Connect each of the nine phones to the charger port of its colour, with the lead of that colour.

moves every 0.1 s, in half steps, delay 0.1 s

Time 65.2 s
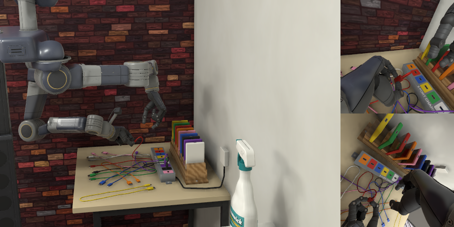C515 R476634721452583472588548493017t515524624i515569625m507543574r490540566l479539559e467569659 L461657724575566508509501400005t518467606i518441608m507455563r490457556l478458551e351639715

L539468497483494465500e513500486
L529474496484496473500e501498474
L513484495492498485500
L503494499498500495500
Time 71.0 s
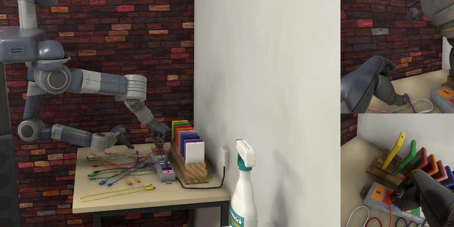C515 R487665738498600505600501506000t515534624i516552626m507545562r490543556l478542551e464582661 L452662753558561555516557420050t515498624i515409625m507457574r490460566l479461560e350638715

R496504509479516497500
R494506504491510491500
R493506497501500489500
R499506497497496501500
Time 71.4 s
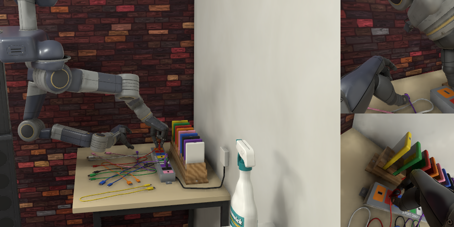C515 R486665740501600492600499500000t514534624i516552626m507545562r490543556l478542551e457584671 L452662753558561555516557420050t515498624i515409625m507457574r490460566l479461560e350638715

R505508503489498515500
R502508501492500507500
R495508496502500496500
R494508495507500495500
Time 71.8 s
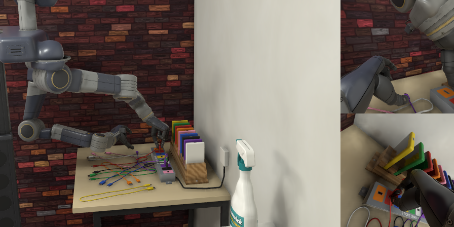C515 R487665740498599488600502501000t514535624i516552626m507545562r490543556l478542551e456584673 L452662753558561555516557420050t515498624i515409625m507457574r490460566l479461560e350638715

hold
hold
hold
R494512495503500495500t502515496i503484494m500500501l500500501e501500498
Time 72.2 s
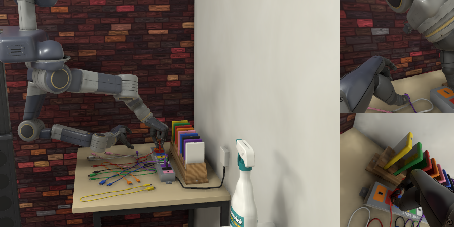C515 R486666740501600491600499501000t514535624i516552626m507545562r490543556l478542551e457584671 L452662753558560555516557420050t515498624i515409625m507457574r490460566l479461560e350638715

R493516492506500492500t503523491i505475488r500500501e504502495
R499518493506498505500t504529488i506470484e508506493
R504518495501498516500i505470483
R498522499493500505500t505529487i506470484r500500499
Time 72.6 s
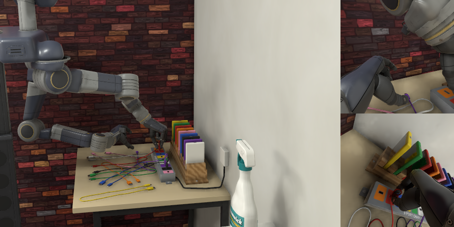C515 R486667740503600494600497501000t513535624i517551626m507545563r490543557l478542551e458584670 L452662753558560555516557420050t515498624i515409625m507457574r490460566l479461560e350639715

R490524502485500490500
R491524500488500497500
R500524496497500510500
R498522490508500506500
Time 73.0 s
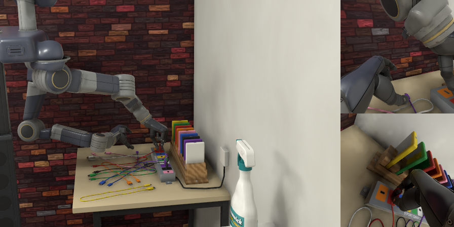C515 R486668740503599487600497502000t513536624i517551626m507545563r490543556l478542551e454585675 L452662753558560555516557420050t515498624i515409625m507457574r490460566l479461560e350639715

R494520488513500495500
R494520490506500496500
R495518496497498501500
R496512498494498504500
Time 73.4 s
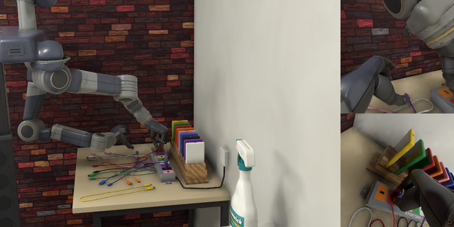C515 R486668740502600493600498501000t513535624i517551626m507545563r490543556l478542551e456585671 L452662753558560555516557420050t515498624i515409625m507457574r490460566l479461560e350639715

R497502496
R497496496
R497492496
hold
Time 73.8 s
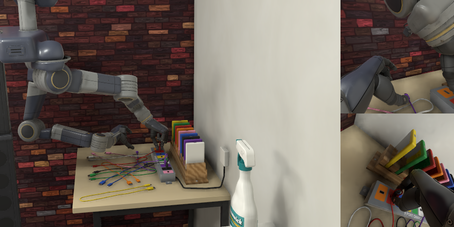C515 R487668740501599490600500502000t513535624i517551626m507545563r490543556l478542551e456585672 L452663753558561555516557420050t515498624i515409625m507457574r490460566l479461560e350639715

R497492496
hold
hold
Rt505529488 Lt500499499i500503497
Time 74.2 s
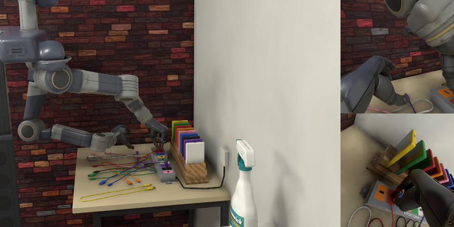C515 R486668740501599490600500502000t513535624i517551626m507545563r490543556l478542551e456585672 L452662753558561555516557420050t515498624i515409625m507457574r490460566l479461560e350639715

R497494496t504521492i504479490m500499502r500499502l501499501 Lt501493494i501512484
R497492496t503506498i501498498m500500506r500499503l501498505 Lt501488485i501512483
R497488496t502496500i499511499m500497509r500498508l501498507 Lt500489484i501510487
R499474497t501494500i498513499m500499508r500499505 Lt500491488i501509495
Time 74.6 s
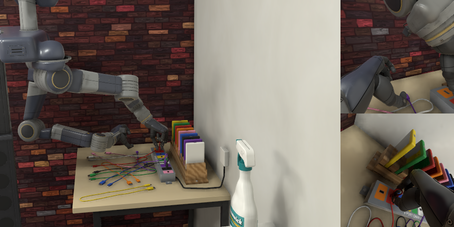C515 R486667739501599490600500502000t514535624i517554626m507545567r490542558l478540554e456585671 L452662753558561555516557420033t516487615i516422610m507457574r490460566l479461560e350639715

R501460498t501493501i498513499m499500505l500499504 Lt501489495i501510499
R500446500i499506501m499500502r500500502l500500502e513468495 Lt501490498i501506499
R497436496501500503500t500499501m500500501r500499503e519460489 L499498497499500502500t501496499i501504500
R492442479497500510500t500501500i500498501r500500502e525464475 L502494487498500508500i500502500
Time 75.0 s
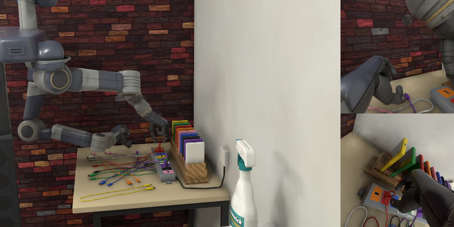C515 R486658740501599490600499502011t515528625i515566625m506543574r490541564l478539559e459580670 L452663753558561555516557420017t517476607i517431607m507457574r490460566l479461560e350639715

R485456457494500522500r500500502e531472464 L503488475499502520500
R476468429493500534500 L505488458500508538500t500498500
R469476403495498544500 L506492445500512551500t499500500i500501500
R465482388498498546500 L506498441504516557500t500498499i501503499r500500499l500500499
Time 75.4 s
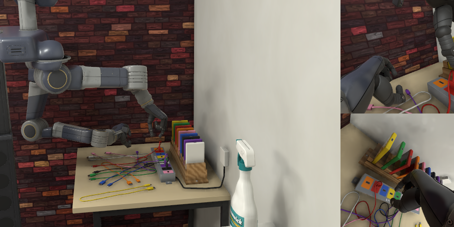C515 R482649728482597486598518502009t515529625i515564626m507543574r490540566l478539560e466573661 L453661746546572552501558419016t517476606i517433608m507457574r490460566l479461560e353639719

R464486385501500540500e536504382 L503502442505520558500t500498500i500501500r499500500l500499500
R461492386502504537500e525504379 L503502444508524557500i500502499l500499500
R462494389502506532500e513506384 L499502446509528555500i499498501r500500501l500500501
R469496408501506525500 L497504450511532552500
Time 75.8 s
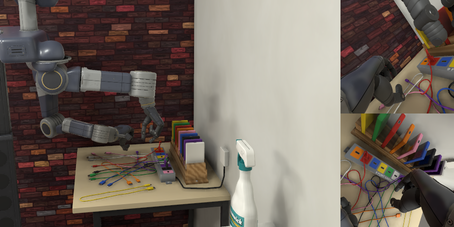C515 R473646704455589488589545501009t515530625i515564626m507543574r490540566l478539560e474574635 L453662734521583551464555425013t517474606i518435607m507457574r490460566l479460559e368640735

R477498432499506517500 L496504452512534550500
R487500463 L495504455513536546500
L496506458514538544500
L492506461514540544500e506500492
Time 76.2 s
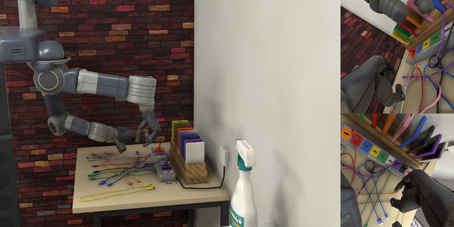C515 R469645691446584490584554498009t515530625i515564626m507543574r490540566l478539560e474575620 L452663724504583556428542444014t517473606i517433608m507457574r490460567l479461560e376638737

L491506463515542543500e498502490
L489506462516542541500e499500497
L489506464516544541500e505500503
L488504465516546541500e504500506
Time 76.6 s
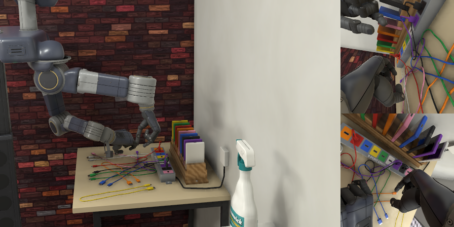C515 R469645692446583489584554498009t515530625i515564626m507543574r490540566l478539560e474575620 L450664717498576564407522470014t517473606i517433608m507457574r490460567l479461560e377638736

L486504469515546538500e501498507
L485504471516546536500
L484504473516546536500
L484504473515548538500
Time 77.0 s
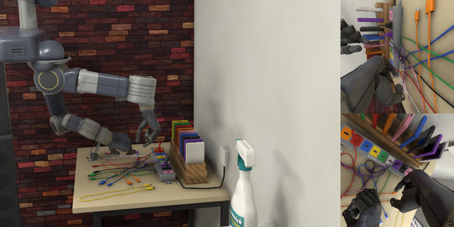C515 R469645692446583489584554498009t515530625i515564626m507543574r490540566l478539560e474575620 L447665709501566575401491510014t517473606i517433608m507457574r490460567l479461560e378638738

L483504474513548537500
L483504476514548536500
L483504476515550534500e519494516
L482504478515550534500e524492516
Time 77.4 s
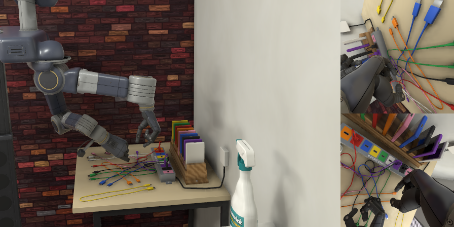C515 R469645692446584489584554498009t515530625i515564626m507543574r490540566l478539560e474575620 L444666704513559579417463541014t517473606i517433608m507457574r490460567l479461560e379637739

L481502480514548536500e523490513
L480502482514548536500
L480502482515550534500
L479502483515550534500
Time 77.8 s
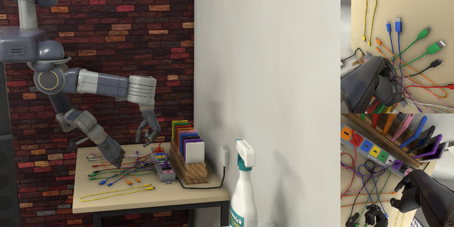C515 R469645692446584489584554498009t515530625i515564626m507543574r490540566l478539560e474575620 L441666699527556578449439561014t517473606i517433608m507457574r490460567l479461560e384635742

L481502484515550534500
L480500486515550534500e539484507
L480500486515550534500e547478509
L479500488515550534500e544478505
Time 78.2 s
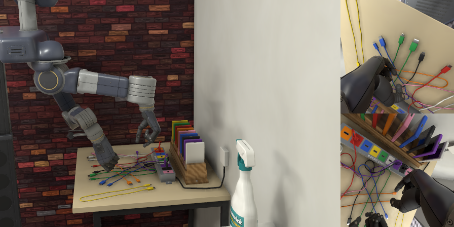C515 R469646692446584489584554498009t515530625i515564626m507543574r490540566l478539560e474575620 L438667695542556571492424564014t517473606i517433608m507457574r490460567l479461560e390632744

L478502490515548534500
L478502490515548534500
L480500491515550534500
L479500492515550534500
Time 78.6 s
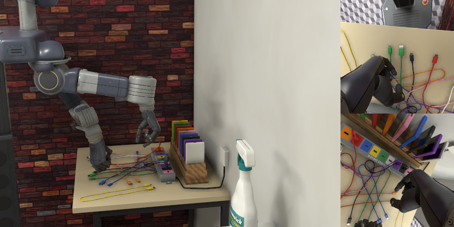C515 R469645692446584489584554498009t515530625i515564626m507543574r490540566l478539560e474575620 L434667693553560560534420550014t517473606i517433608m507457574r490460567l479461560e398628745

L479500492515550534500
L479500492513550533500
L481498493512548530500
L488498497509530518500
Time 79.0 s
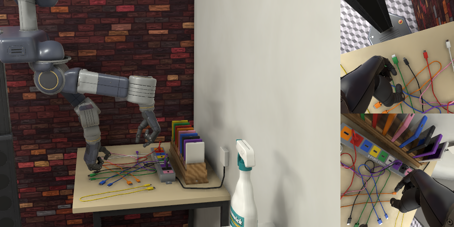C515 R469645692446584489584554498009t515530625i515564626m507543574r490540566l478539560e474575620 L430668690557568546567429522014t517473606i517433608m507457574r490460567l479461560e405625743

hold
L497500501499500502500
hold
hold
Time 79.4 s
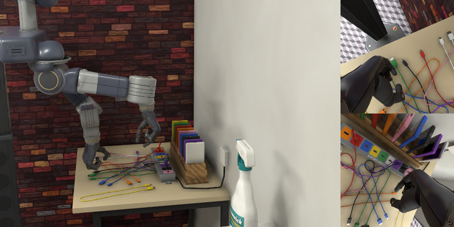C515 R469645692446584489584554498009t515530625i515564626m507543574r490540566l478539560e474575620 L429668690557571542573433514014t517473606i517433608m507457574r490460567l479461560e407623742

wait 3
R497500501
hold
hold
R497498501
hold
L494500499504512506500e520484501
L487500496508532520500e549458499
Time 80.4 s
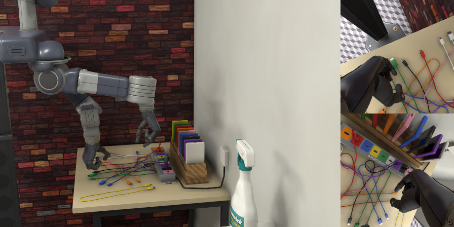C515 R469645692446583489584554498009t515530625i515564626m507543574r490540566l478539560e474575620 L429668690557571542573433514014t517473606i517433608m507457574r490460567l479461560e407623742

L480500495510546529500e568438493
L480500495511552532500e570430487
L479500497512552535500e564428477
L479500497512550535500e559428470
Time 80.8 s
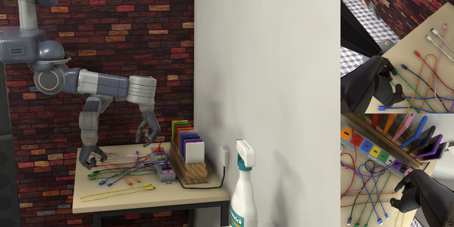C515 R469646692446583489584554498009t515530625i515564626m507543574r490540566l478539560e474575620 L425668688553580529585450481014t517473606i517433608m507457574r490460567l479461560e420612740

L481500498510550534500e543442470
L480500499508550535500e530454470
L480500499507550537500e523462471
L482502500507550537500e516472470
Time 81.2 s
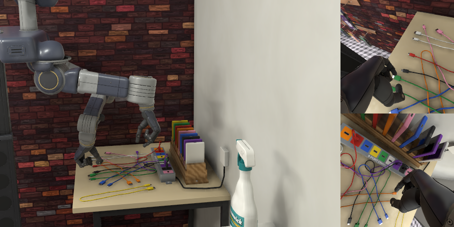C515 R469645692446584489584554498009t515530625i515564626m507543574r490540566l478539560e474575620 L421669687540590517580475446014t517473606i517433608m507457574r490460567l479461560e430599733

L480504499507550537500e516470468
L482504500505550536500e513474468
L484506501503550539500e507486477
L484510501503552541500e506486474
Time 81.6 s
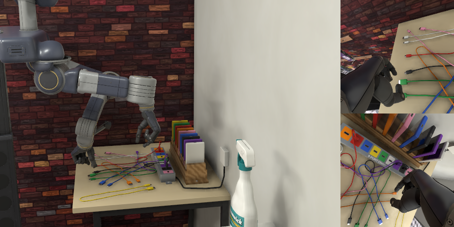C515 R469646692446583489584554498009t515530625i515564626m507543574r490540566l478539560e474575620 L416670687519598510558497418014t517473606i517433608m507457574r490460567l479461560e433593726

L488512503502544537500e507482472
L492514503501528525500e503490479
L493512501500514513500
hold
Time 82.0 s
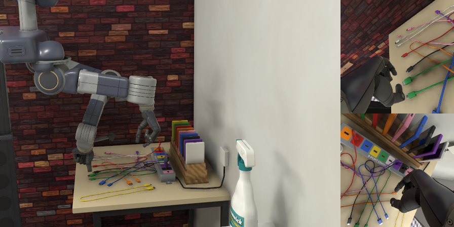C515 R469645692446583489584554498009t515530625i515564626m507543574r490540566l478539560e474575620 L414673687498600509533509406014t517473606i517433608m507457574r490460567l479461560e434590721

hold
hold
hold
L488518501498504499500
L479536501498506499500
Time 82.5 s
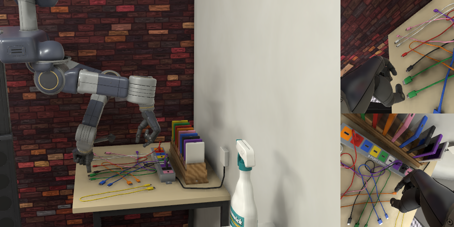C515 R469645692446584489584554498009t515530625i515564626m507543574r490540566l478539560e474575620 L413674687497600509531509405014t517473606i517433608m507457574r490460567l479461560e434590720

L479534499
L484522497
L492516498
L497512501
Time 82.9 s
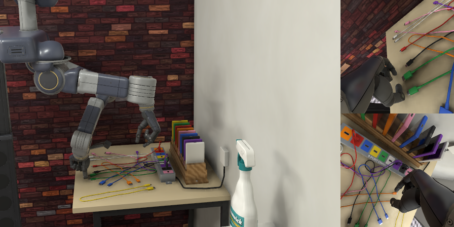C515 R469645692446584489584554498009t515530625i515564626m507543574r490540566l478539560e474575620 L409680687498600508529509405014t517473606i517433608m507457574r490460567l479461560e432595718

L509506504
L519502507
L523500509
L521500508
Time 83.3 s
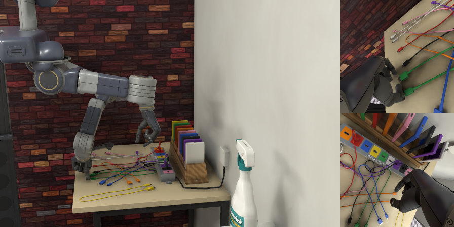C515 R469645692446584489584554498009t515530625i515564626m507543574r490540566l478539560e474575620 L412682688498600508529509405014t517473606i517433608m507457574r490460567l479461560e432595719

L517500506
L513502504t501500500
L507502503
hold
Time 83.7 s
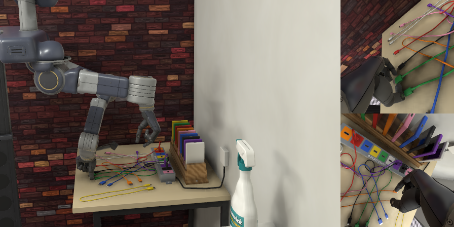C515 R469645692446584489584554498009t515530625i515564626m507543574r490540566l478539560e474575620 L416682689497600508529509405013t517473606i517433608m507457574r490460567l479461560e432595720

hold
hold
hold
hold
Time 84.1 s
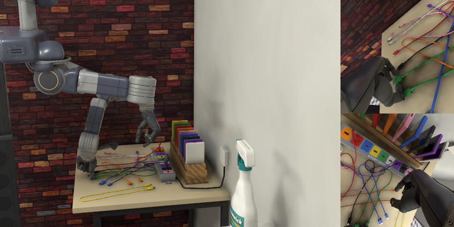C515 R469645692446584489584554498009t515530625i515564626m507543574r490540566l478539560e474575620 L416682689498600508529508405013t517473606i517433608m507457574r490460567l479461560e432595720

hold
Rt500495500i500505500 Lt501495501i501506500
hold
Lt501496500
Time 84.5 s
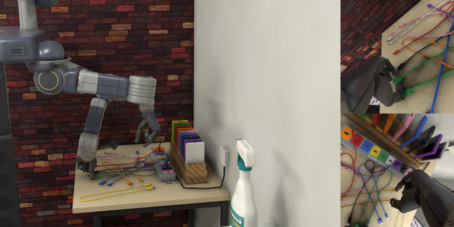C515 R469645692446584489584554498012t515527625i515566626m507543574r490540566l478539560e474575620 L416682689498600508529508405010t517471606i518436608m507457574r490460567l479461560e432595720

Lt500498500i500506500
Li500506500
Lt500501500i500501499
Lt501499499i501502498r500500499l500500499
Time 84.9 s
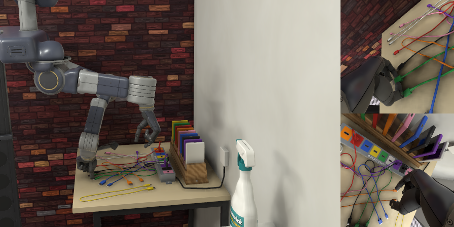C515 R469645692446583489584554498016t515525625i515569626m507543574r490540566l478539560e474575620 L416682689498600508529509405005t517469606i518441609m507457574r490460567l479461560e432595720

Lt501496498i501505496m500500497r500500497l500500497
L498498499t501494497i501507496l501500497
L498492499m500500497r500500497e504490497
L497482501t500493497i501509496m500500497r500500497l501499497
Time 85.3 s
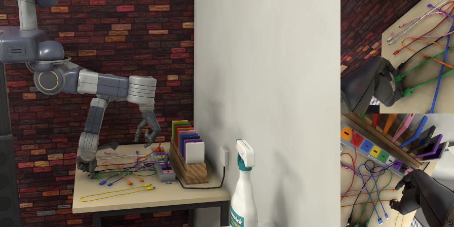C515 R469645692446583489584554498016t515525625i515569626m507543574r490540566l478539560e474575620 L416682689498600508529509405004t518468606i518441608m507457571r490460564l479461557e432595720

L499472502i502509496m500500497r500500497
R498496499498502499500 L502462501m500500497r500500497
R502484496495508493500 L513450502t500495497i501507497m500500497r500500497l500500498
R511468496490514484500 L531444504498502495500t500497498i501505498m500500497l500500498
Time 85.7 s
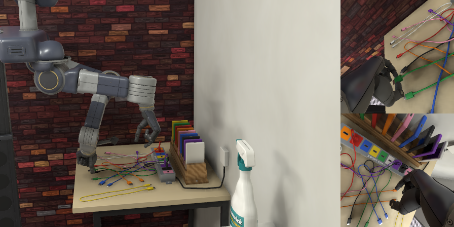C515 R469645692446584489584553496016t515525625i515569626m507543574r490540566l478539560e474575620 L417675689498600508529509405004t518467606i519441608m507457568r490460560l479460555e434591721

R523446502483526476500 L560446509489504481500t500498499i500505498r500499498e515448534
R529436509478532472500 L581454512478506467500m500499498l500499499e513438551
R521456512481528475500 L585464516470508457500m500499499r500498499e507442565
R508484511486520482500 L578474517466512450500t500497498e499452572
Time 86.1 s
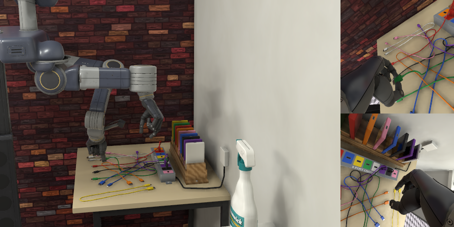C515 R475634692460591487590536474016t515525625i515569626m507543574r490540566l478539560e475567627 L432664690515599497526493404004t518468607i518441609m507456565r490459558l479459553e436580729

R500498504493510492500 L572480517464516450500t500498498e491460574
R498498499497502496500 L568484515464520450500t500497498e486466571
L565484513468526451500t500496498i501506497r499499499e482470569
R498500499500500500500 L563484512472528451500t500496497i502507496m500500499l500499499e480482561
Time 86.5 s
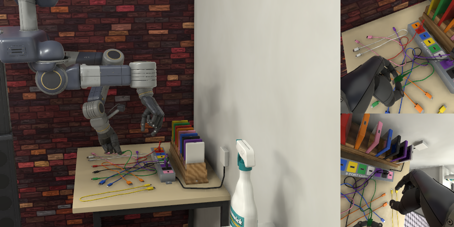C515 R476634693464592485589530466016t515525625i515569626m507543574r490540566l478539560e475565633 L447660693544585471509464407005t518467606i518441609m507456564r490458558l479459552e435571745

L562482514480528448500t500495497i502508496r499499498e481494549
L560482513492524447500t500494497e489506528
L557480510508512446500i501509495m500499499e502526492
L554478504520496445500t500493496e507558468
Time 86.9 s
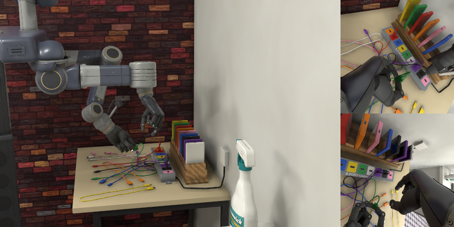C515 R476634693464592485589530466016t515525625i515569626m507543574r490540566l478539560e475565633 L464655695565557450472457415004t518467606i519441609m507456563r490457556l478458551e432569754

L543480498523480447500e507580448
L529482499523470451500e506578432
L516486499520470463500
L507492499512478475500
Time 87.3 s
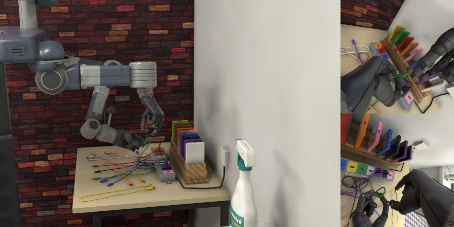C515 R476634693464592485589530466016t515525625i515569626m507543574r490540566l478539560e475565633 L473650696588535469474483405005t518467606i518441608m507455563r490457556l478458551e433583744

L503498499506488487500t500495497i502507496
R497498501 Lt500498498i501505497
L497498501i501505498m500501501r500500501
Ll501501501
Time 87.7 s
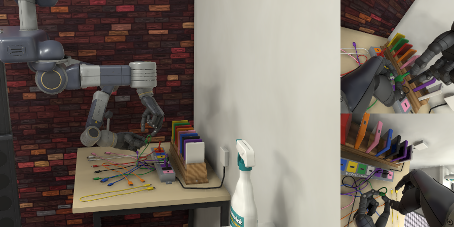C515 R476634693464592485589530466016t515525625i515569626m507543574r490540566l478539560e475565633 L474650696593529477480488403005t518467606i519441608m507455563r490457556l478458551e433588737

Rt500503500i500497500 Lm500501502
R490516497503502495500t500507500i500494500 Lr500500501
R478538494506504487500i500494500
R479546503506504487500t500505500i500493500e499516506
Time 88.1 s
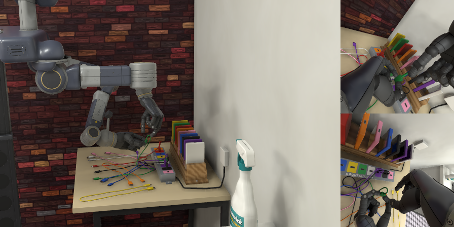C515 R475636693466593487590528466011t515529625i515565626m507543574r490540566l478539560e475566632 L474650696593529477480488403004t518467606i519441609m507456565r490458557l479459552e433588738

R489542519t500505500i500493500
R498528523t500504500i501493500
R501516516t500505500i501493500
R501506507t500505500i501493500
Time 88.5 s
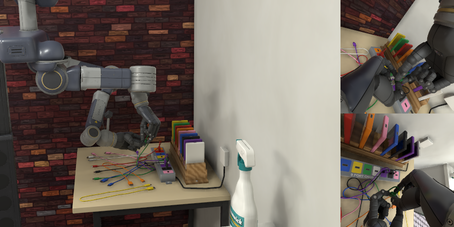C515 R474644696470595489590525465001t515534625i516557626m507543574r490540566l478539560e474569636 L474650696593529477480488403004t518467606i519441609m507456565r490458558l479459552e433588738

Rt500503500i501494499
Rt501506498i501492497r500500499
Rt501512496i502487496m500500497r500500497l501500498
Rt501516495i502485495
